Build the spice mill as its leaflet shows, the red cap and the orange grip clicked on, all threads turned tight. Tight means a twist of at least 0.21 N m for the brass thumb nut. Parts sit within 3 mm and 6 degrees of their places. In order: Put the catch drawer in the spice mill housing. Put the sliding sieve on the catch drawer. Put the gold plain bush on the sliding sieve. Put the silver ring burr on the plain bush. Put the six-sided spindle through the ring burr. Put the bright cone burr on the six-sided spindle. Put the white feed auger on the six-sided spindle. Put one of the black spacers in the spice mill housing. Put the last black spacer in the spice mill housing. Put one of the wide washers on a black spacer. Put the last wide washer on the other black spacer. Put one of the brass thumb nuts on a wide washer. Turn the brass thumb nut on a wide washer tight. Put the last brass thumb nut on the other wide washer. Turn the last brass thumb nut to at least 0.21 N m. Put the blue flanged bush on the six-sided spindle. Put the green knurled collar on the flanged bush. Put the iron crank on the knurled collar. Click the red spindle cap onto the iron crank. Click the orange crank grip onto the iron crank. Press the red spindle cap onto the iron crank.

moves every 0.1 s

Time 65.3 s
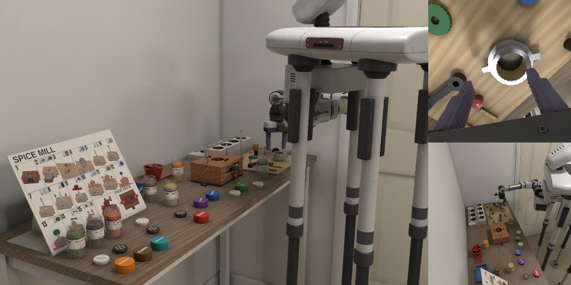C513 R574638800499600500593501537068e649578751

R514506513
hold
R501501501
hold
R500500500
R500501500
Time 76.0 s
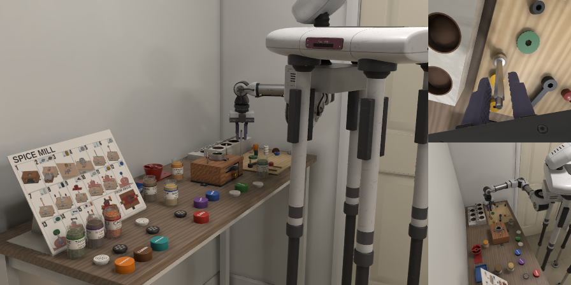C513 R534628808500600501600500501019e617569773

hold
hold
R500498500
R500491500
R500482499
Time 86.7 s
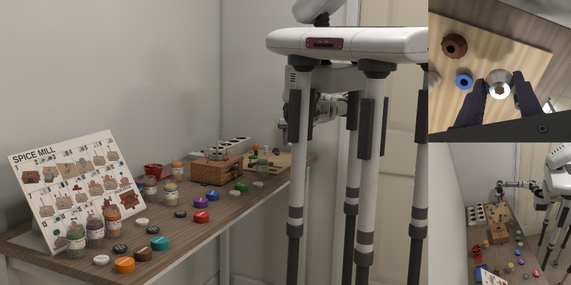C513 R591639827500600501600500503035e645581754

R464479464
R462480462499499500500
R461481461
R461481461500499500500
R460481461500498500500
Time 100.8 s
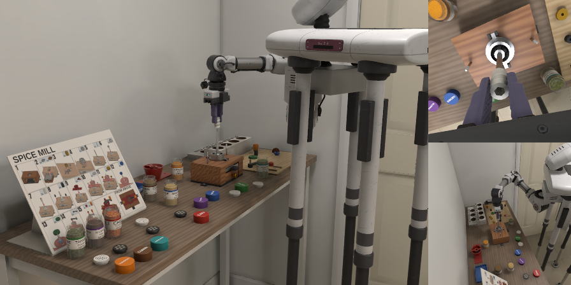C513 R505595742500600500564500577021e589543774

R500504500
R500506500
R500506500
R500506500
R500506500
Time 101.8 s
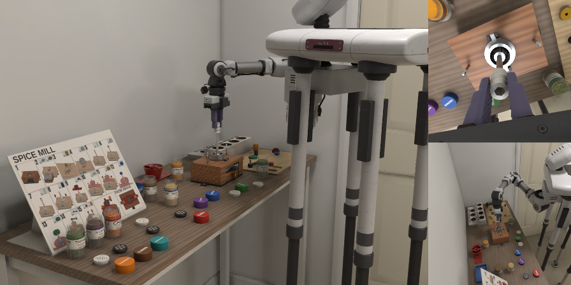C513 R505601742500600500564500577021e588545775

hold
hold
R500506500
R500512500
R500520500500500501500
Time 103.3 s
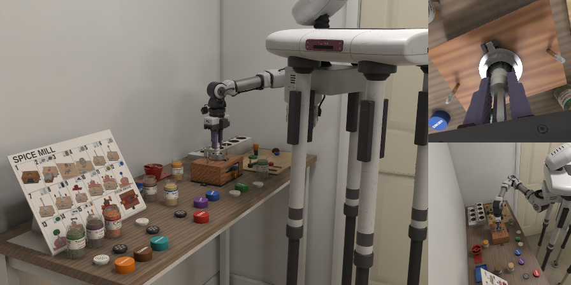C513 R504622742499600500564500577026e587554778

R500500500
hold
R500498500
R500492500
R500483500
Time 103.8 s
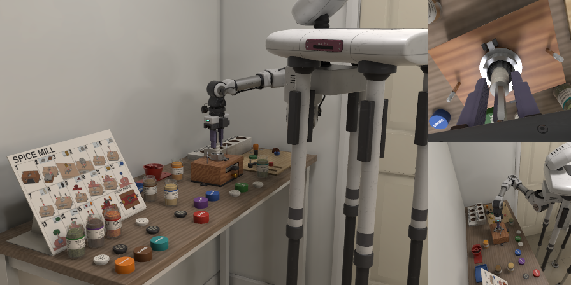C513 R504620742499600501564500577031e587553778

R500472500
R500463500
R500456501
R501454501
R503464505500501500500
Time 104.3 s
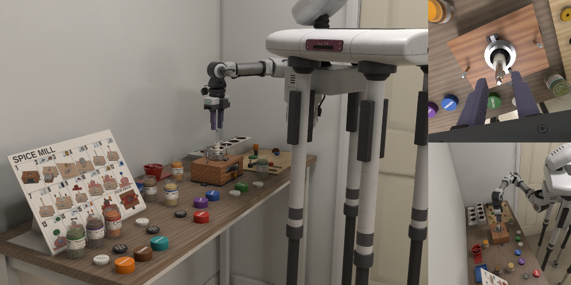C513 R505600742499600501564500577031e589546775

R506478511500502500500
R512497522500504500500
R517511531500505500500
R522521538500507500500
R524525543500507500500e533514497
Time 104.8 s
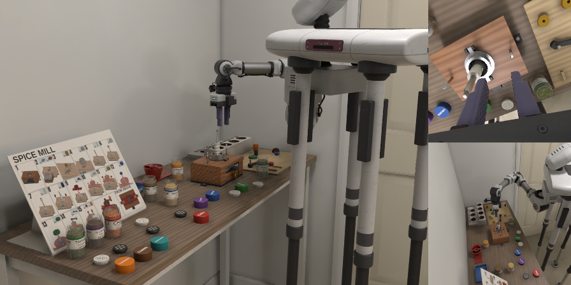C513 R512602756499600500570501571031e599548774

R525526545500508500500e533515496
R525526545500508500500
R525526545500508500500
R525526545501507499500
R525525545501507499500
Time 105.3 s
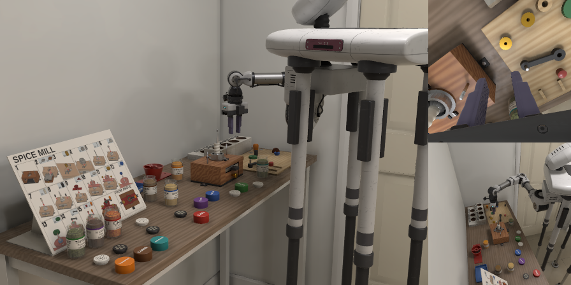C513 R525615779500600501579500561031e615557772

R525525545501508500500
R525526546500508500500
R525526545500508500500
R525526545501508500500
R525525545501508500500
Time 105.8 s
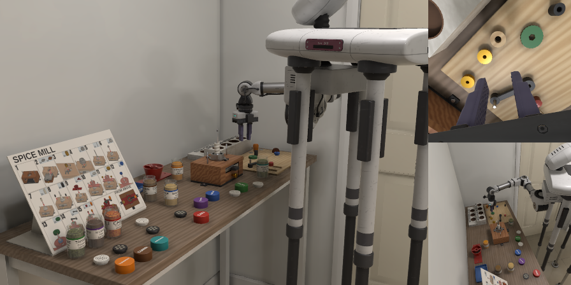C513 R538628801500600501587500550031e623565770

R525525545501507500500
R525525545500507500500
R524525543500507500500
R521522539501507500500
R517517530501505500500
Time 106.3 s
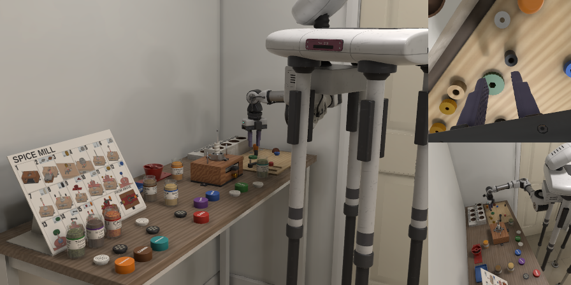C513 R551640822500600501592500539031e624572770

R511511520501504500500
R505506511
hold
hold
hold
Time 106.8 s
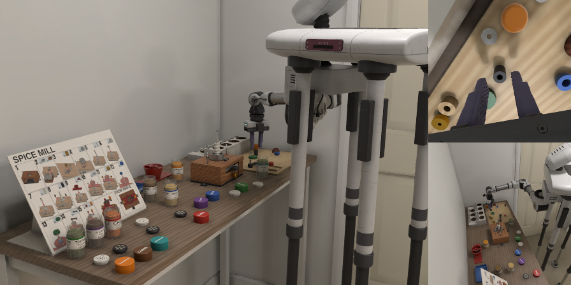C513 R553643826500600501593500537031e623574771

R500507500
R500515500
R500518499
R500515499
R500509500
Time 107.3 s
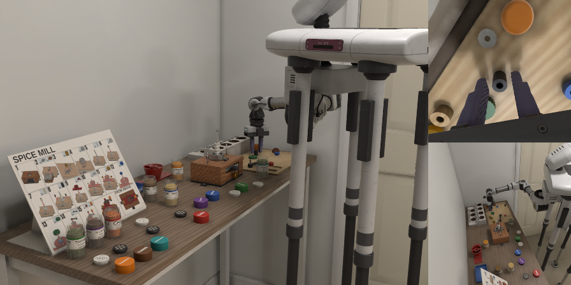C513 R553649826500600501593500537031e623577771

hold
hold
R500500500500500499470
hold
hold
R500500500
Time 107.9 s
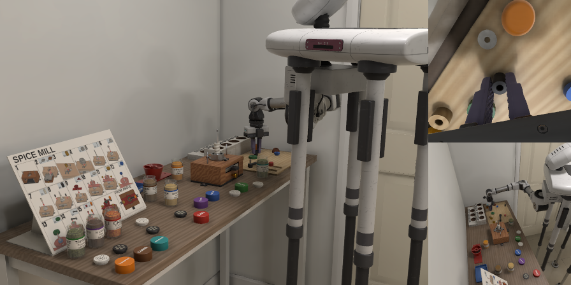C513 R553649826501600501593499537017e623577771

hold
hold
R500498500
R500491500
R499482499
R496472493
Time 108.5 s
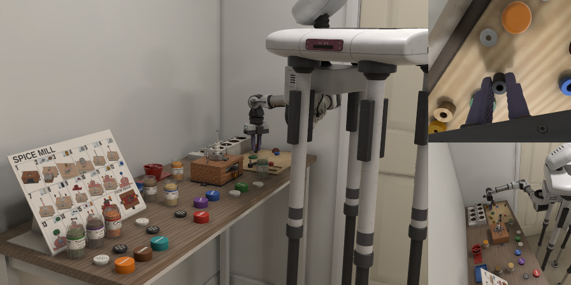C513 R552645826501600501593499537017e623575771

R492466484
R484468471
R478474459
R474478452
R474479451
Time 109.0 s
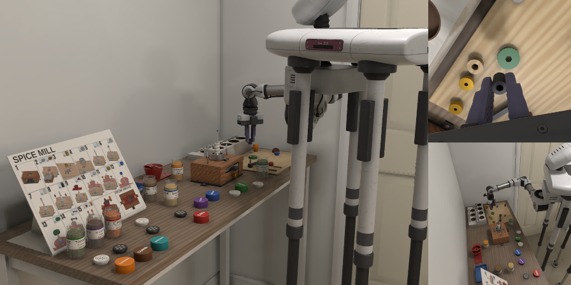C513 R543630808501600502593499537017e624566770

R473479451
R473479451
R472479450
R472479450499499500500
R473479451
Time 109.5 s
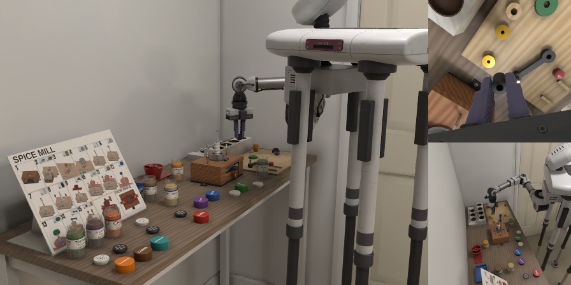C513 R529620784500600501593499537017e619559771

R473479451
R473480452
R475482454
R479491462
R485502471
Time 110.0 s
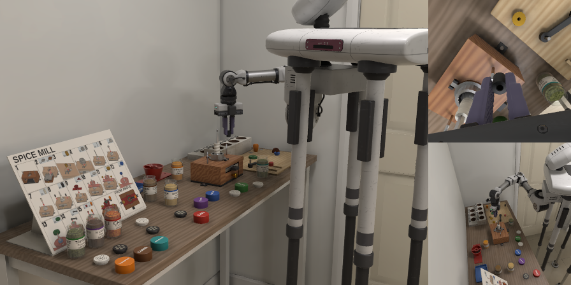C513 R516612762501600501593499537017e606551774

R491512483
R495516493
R498512498
R500505500
hold
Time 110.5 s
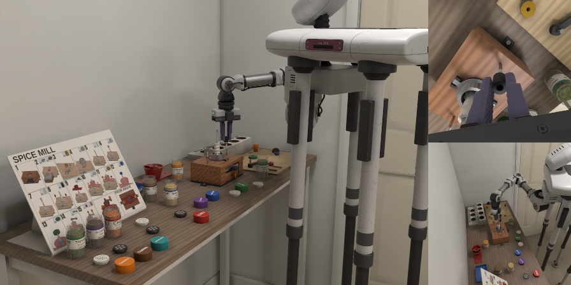C513 R514617759500600501593499537017e603553775

hold
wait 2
R500501500
R500503500499500501500
R500505500
R500506500
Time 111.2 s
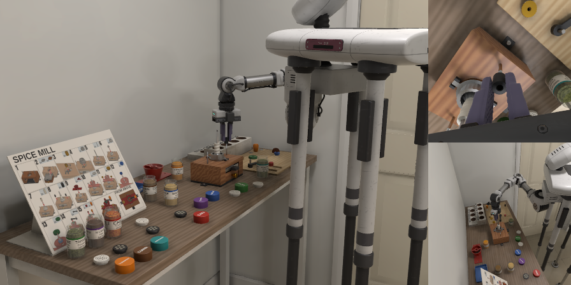C513 R515618759499600500593501537017e603554775

R500506500
R500506499
R500506500
R500506500
R500506500
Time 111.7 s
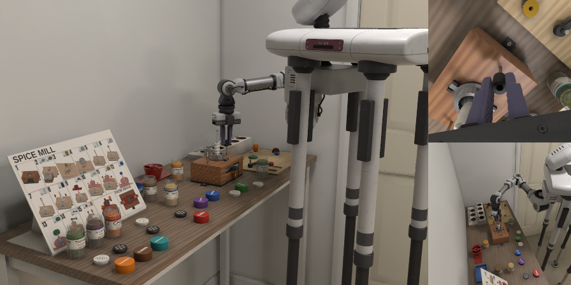C513 R515621759499600500593501537017e603556776

R500506500
R500506500
R500506500
R500506500
R500505500
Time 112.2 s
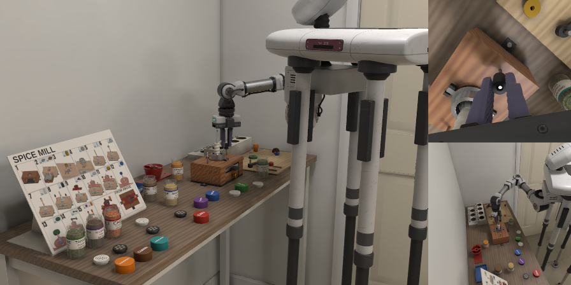C513 R515624759499600500593501537017e603557776

hold
hold
hold
R500507500
R500513500
R500516500
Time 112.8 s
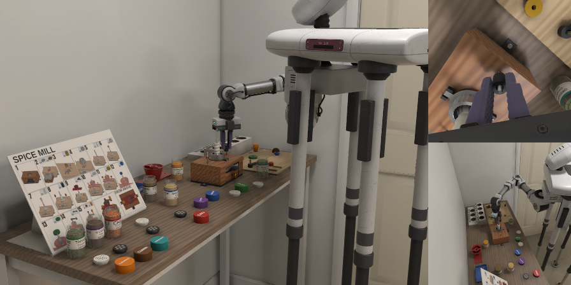C513 R515627759499600500593501537017e603559777

R500513500500500499510
hold
R500502500
hold
R500499500
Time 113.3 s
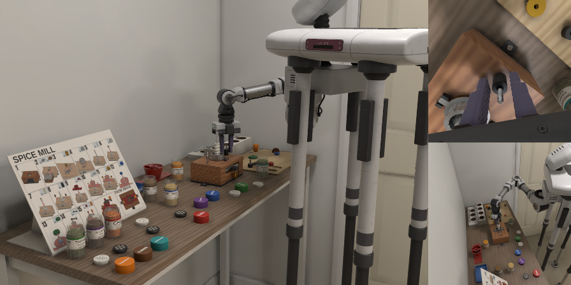C513 R515631759500600500593500537027e602560777

R500492500
R500483501
R502472502
R505467503500501500500
R509473505
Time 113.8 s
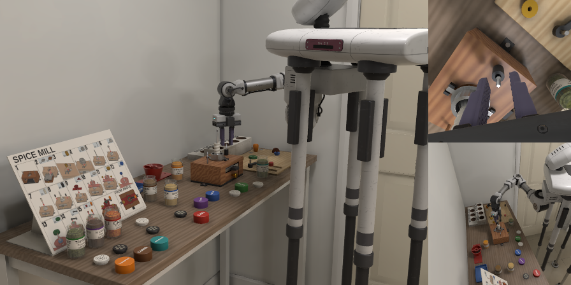C513 R515621759500600500593500537027e604555776

R514485509500502500505
R524499516500502500500
R534508523500503500500
R543514528500504500500
R547516531500505500500
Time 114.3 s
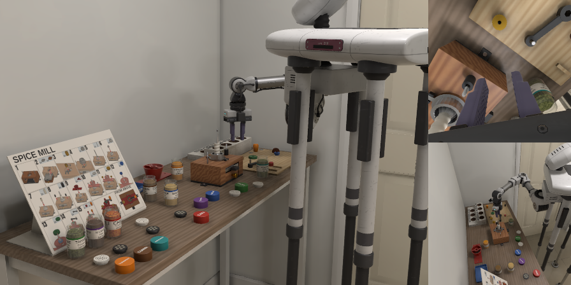C513 R529620768500600500595500533032e619557770

R548516532500505500500
R547515532500505500500
R548516532500505499500
R548516532500505499500
R548516532500505500500
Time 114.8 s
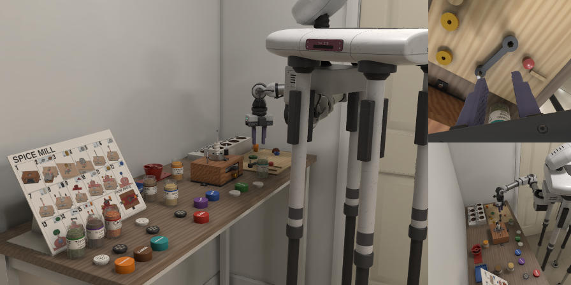C513 R554628784500600499597500524032e639563758

R547515532501505500500
R548515532501505500500
R548515532501504499500
R548516532500504499500
R547516532500505500500
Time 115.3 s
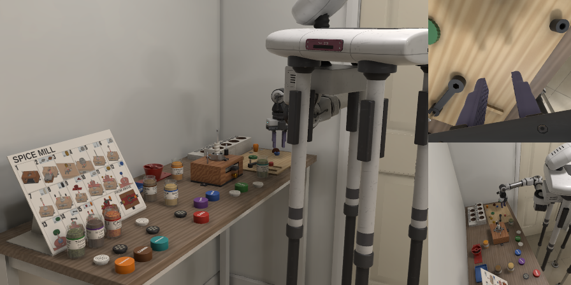C513 R578636800500600500599500517032e650568748

R546515531500505500500
R542513528501504500500
R533510522501503499500
R523508515501503499500
R511504508
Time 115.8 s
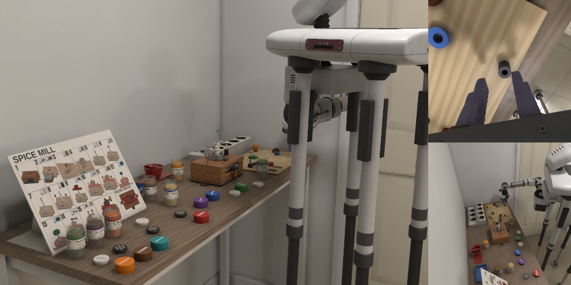C513 R597642812500600500600500510032e654571744

hold
R500499500500500500500
hold
hold
R500508500
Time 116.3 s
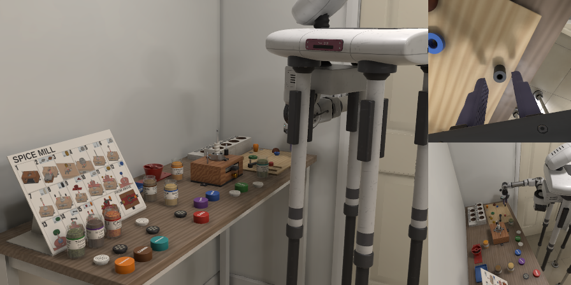C513 R598642813500600500600500509032e654571743

R500515500
R500518500
R500515500
R500509499
hold
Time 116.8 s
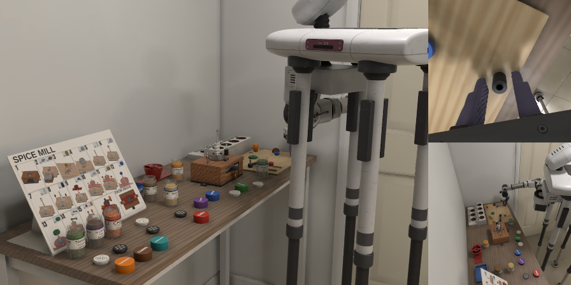C513 R598649813500600500600500509032e654575744

R500500500
R500500500500500500468
hold
hold
hold
hold
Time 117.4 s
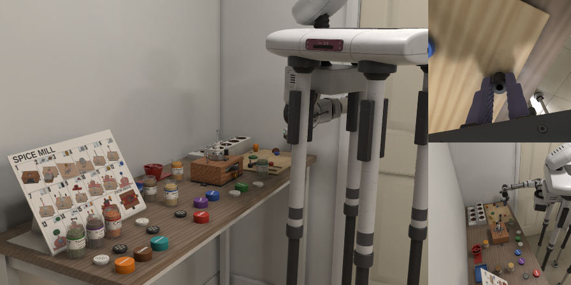C513 R598649812500600500600500509017e654575744

hold
R500498500
R500491500
R499483500
R495475495
R488472488
